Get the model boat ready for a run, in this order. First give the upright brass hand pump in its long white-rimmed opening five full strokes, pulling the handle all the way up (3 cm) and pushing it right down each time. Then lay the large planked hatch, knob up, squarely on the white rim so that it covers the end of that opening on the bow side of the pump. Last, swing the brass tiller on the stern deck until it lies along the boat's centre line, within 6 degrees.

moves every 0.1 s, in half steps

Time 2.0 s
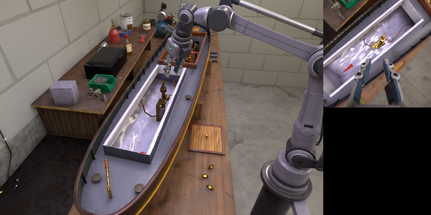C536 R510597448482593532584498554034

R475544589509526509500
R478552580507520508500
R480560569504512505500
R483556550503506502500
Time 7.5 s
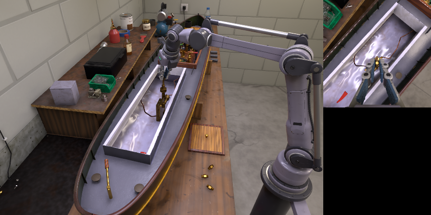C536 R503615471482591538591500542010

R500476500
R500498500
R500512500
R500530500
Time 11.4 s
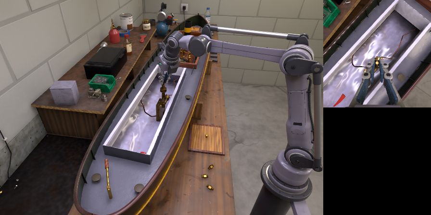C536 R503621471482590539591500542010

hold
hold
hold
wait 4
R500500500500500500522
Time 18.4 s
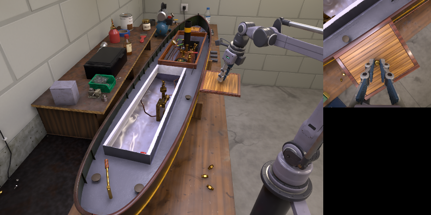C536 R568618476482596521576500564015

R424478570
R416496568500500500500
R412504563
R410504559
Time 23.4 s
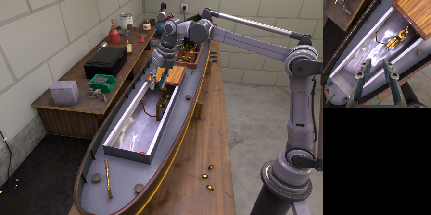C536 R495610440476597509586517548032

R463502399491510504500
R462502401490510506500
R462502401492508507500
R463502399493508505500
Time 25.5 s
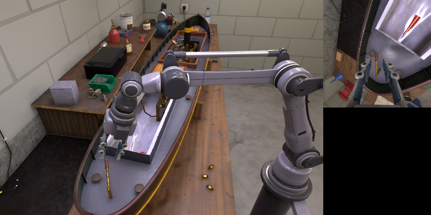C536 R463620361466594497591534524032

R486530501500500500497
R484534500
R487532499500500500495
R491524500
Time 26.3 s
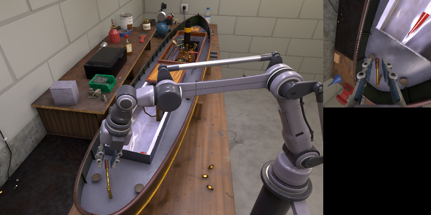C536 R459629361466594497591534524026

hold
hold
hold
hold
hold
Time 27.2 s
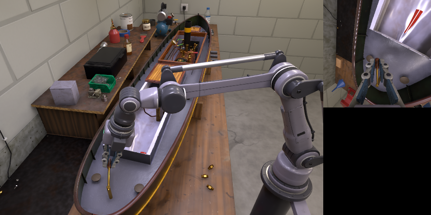C536 R462629361466594501593534512011

R527500501500538500500
R525500500498538499500
R526500499498538499500
R524500498498536499500
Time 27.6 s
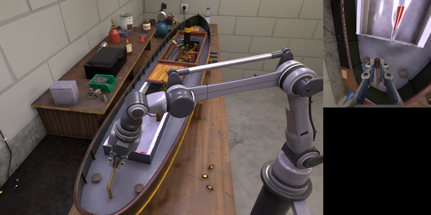C536 R467629361467594510593534487011

R521500496500530500500
R518500496500524500500
R510500499498516499500
hold
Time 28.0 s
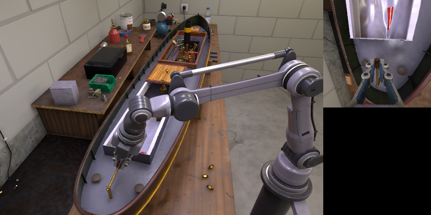C536 R470629360468594514591534476011

hold
R502500501498504499521
hold
hold
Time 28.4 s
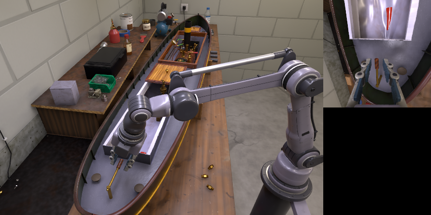C536 R470629360469594514591534474032

hold
R501496498500500500503
R506480497
R515462494500500500519
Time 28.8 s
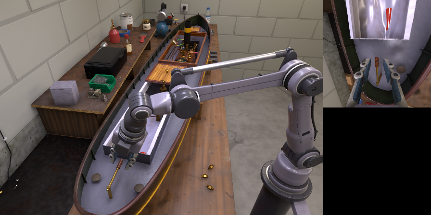C536 R471626360469594514590534474038

R523442492
R530426492500500500540
R535424494500500500536
R538430498500500500540
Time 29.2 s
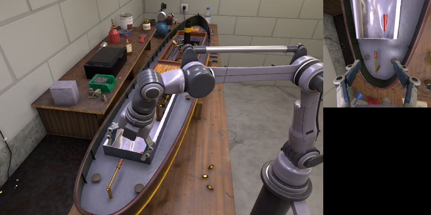C536 R478610358469594514590534474095

R531448499500500500519
R521464500
R509482500
hold
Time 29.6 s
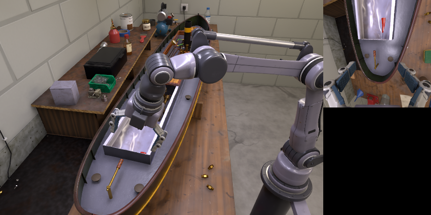C536 R481604358469594514590534474106

hold
R500502500
hold
hold
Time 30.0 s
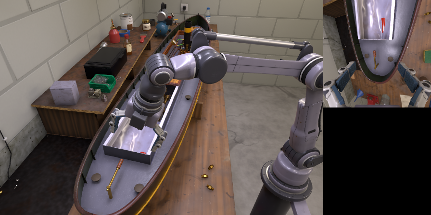C536 R482604358469594514590534474106

hold
hold
hold
hold
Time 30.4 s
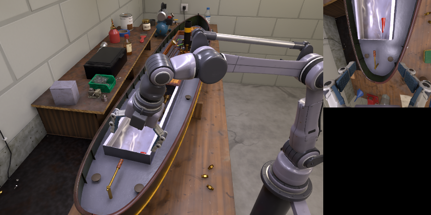C536 R481604358469594514590534474106

done
